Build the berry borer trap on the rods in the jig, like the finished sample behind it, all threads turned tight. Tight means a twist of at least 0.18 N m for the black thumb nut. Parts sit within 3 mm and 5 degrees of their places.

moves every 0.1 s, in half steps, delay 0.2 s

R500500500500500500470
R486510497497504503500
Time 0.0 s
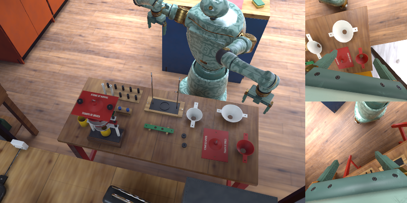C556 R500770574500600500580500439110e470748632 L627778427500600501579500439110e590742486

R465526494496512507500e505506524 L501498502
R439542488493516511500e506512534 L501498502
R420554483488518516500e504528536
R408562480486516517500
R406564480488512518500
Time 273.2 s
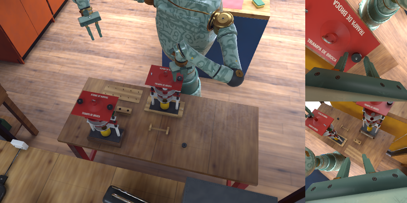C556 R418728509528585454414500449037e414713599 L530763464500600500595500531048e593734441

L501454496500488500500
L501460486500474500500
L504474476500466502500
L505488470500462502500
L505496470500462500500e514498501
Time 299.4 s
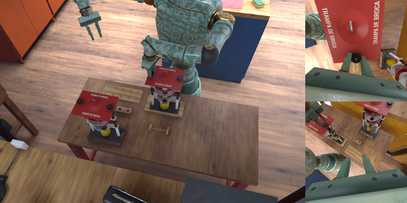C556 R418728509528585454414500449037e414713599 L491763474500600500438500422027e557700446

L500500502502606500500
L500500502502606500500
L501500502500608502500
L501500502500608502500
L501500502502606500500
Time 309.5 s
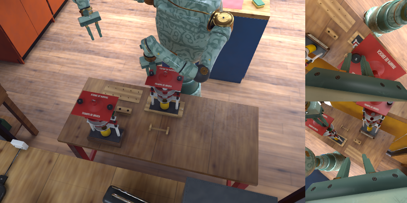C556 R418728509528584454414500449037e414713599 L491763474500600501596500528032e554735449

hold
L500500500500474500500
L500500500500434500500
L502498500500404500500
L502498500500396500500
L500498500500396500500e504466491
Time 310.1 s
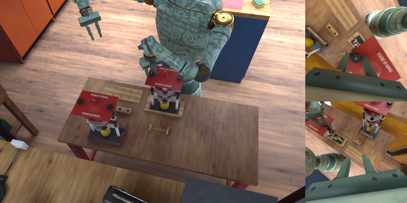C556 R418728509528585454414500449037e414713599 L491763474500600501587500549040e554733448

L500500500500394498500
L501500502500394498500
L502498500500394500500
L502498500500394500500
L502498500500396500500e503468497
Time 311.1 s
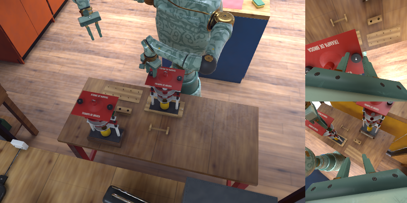C556 R418728509528585454414500449037e414713599 L491763474500600501421499561040e557712444

L502498500498394500500
L500498500500396498500
L500498502500394498500
L500498502500394500500
L502498500500396500500
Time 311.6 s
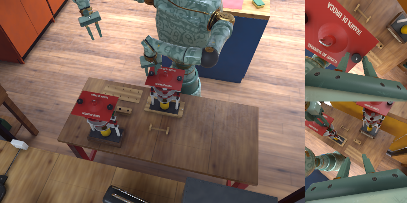C556 R418728509528585454414500449037e414713599 L491763474500600500405500469040e557702445

L502498500500396500500
L502498500500394500500
L500500500500394498500
L500500500500396498500
L500498500500394500500
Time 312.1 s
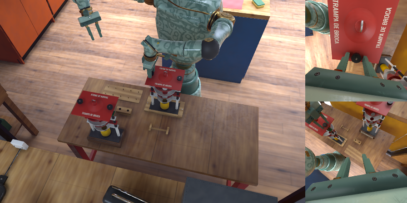C556 R418728509528585454414500449037e414713599 L491763474500600500474500403040e557691448

L501498502500394500500
L501498502500396500500
L502498500500396500500
L500498500500394500500e491472520
L502500500500394498500e492482515
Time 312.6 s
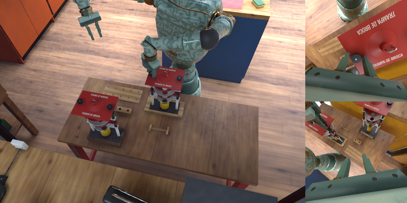C556 R418728509528585454414500449037e414713599 L491764475500600501566500425040e555681453

L502500500500394498500e496490507
L502498500500394500500
L500500500498420500500
L500498502500462500500
L500498502500490500500
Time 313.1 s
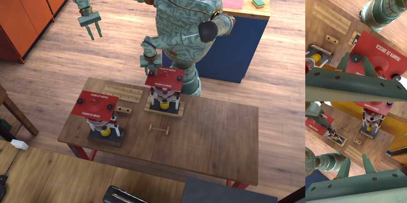C556 R418728509528585454414500449037e414713599 L491764474501600501599499515040e553675458

hold
hold
L502500500500500500482
hold
hold
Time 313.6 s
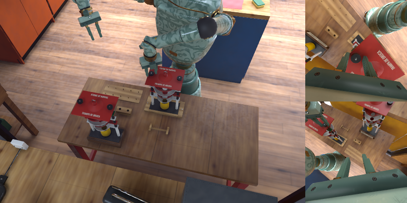C556 R418728509528585454414500449037e414713599 L491764474501600500595499531040e552673459

hold
L502498500500526500493
L502498500500568500500
L500498500500596500500
L500498500502604500500
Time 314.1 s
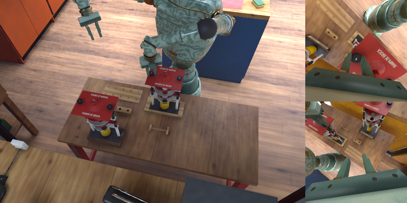C556 R418728509528584454414500449037e414713599 L491764475501600500598499518027e553674459

L500498500502604500500
L502498500502606500500
L500498500501608502500
L500498502501606502500
L500498502501606502500
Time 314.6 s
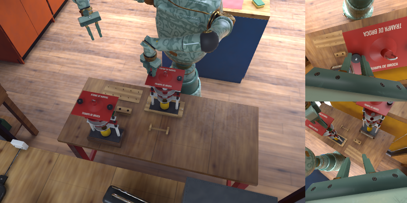C556 R418728509528584454414500449037e414713599 L491764474501600500570499429027e555684451

L500498502501606502500
L500498502502606500504
L500498502502606500500
L500498502501606502500
L500498502501606502500
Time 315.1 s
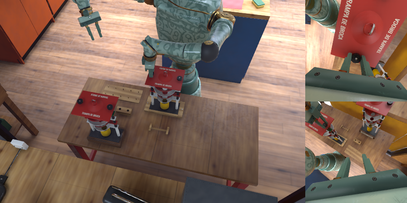C556 R418728509528585454414500449037e414713599 L491764474501600500478500403027e557695447

L500498502502608500500
L500498502502606500500
L501498502502606500500
L501498502502606500500
L501498502500606500500
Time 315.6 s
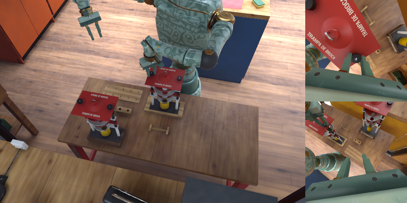C556 R418728509528585454414500449037e414713599 L491764474500600500406500465027e557706445

L500498502500608502500
L500498502501608502500e498544501
L502498500502606500500
L502498500501606502500
L501498502500606502500
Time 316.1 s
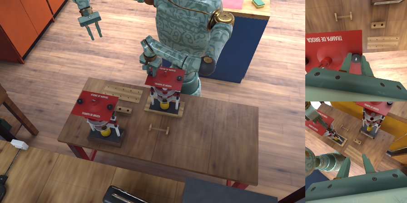C556 R418728509528585454414500449037e414713599 L491763474500600500420500560027e557716445

L501498502500606500500e492540508
L502498500502606500500
L500498500502606500500
L502498500501606502500
L502498500501606502500e500510502
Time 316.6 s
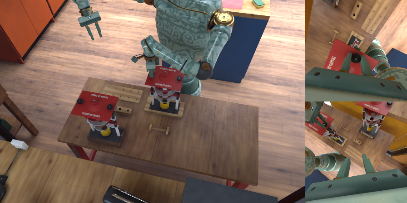C556 R418728509528585454414500449037e414713599 L491763474500600500506500600027e555726446

L501498502500608500500
L502498500500610500500
L500498500500610502500
L500500500500586502490
L501500502500544500490
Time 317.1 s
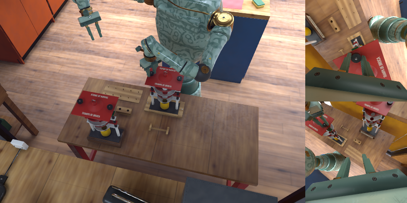C556 R418728509528585454414500449037e414713599 L491763474500600501586500550030e554732448

L500500500500512498490
hold
hold
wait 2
L500500500500500500520
hold
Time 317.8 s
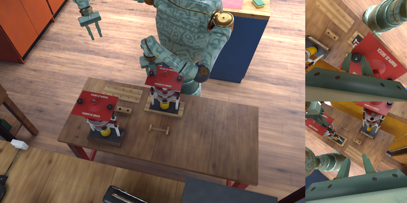C556 R418728509528585454414500449037e414713599 L491763474500600501597500523028e553735449

hold
hold
L501488502
L502470500
L503452505
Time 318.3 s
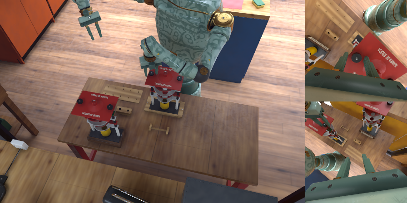C556 R418728509528585454414500449037e414713599 L491763474500600501597500523048e553735449

L505440515
L508434529
L510436544
L512444546
L510458537
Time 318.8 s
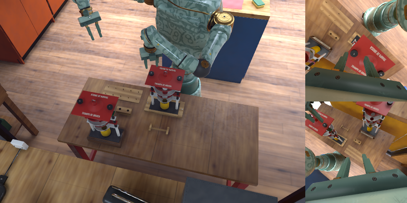C556 R418728509528585454414500449037e414713599 L492749478500600500597500523048e552723447

L507474522
L504490509
L501498502
hold
hold
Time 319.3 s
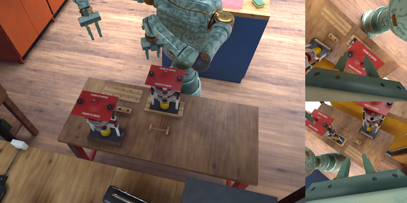C556 R418728509528585454414500449037e414713599 L494741485500600501597500523048e550712448

hold
hold
hold
hold
hold
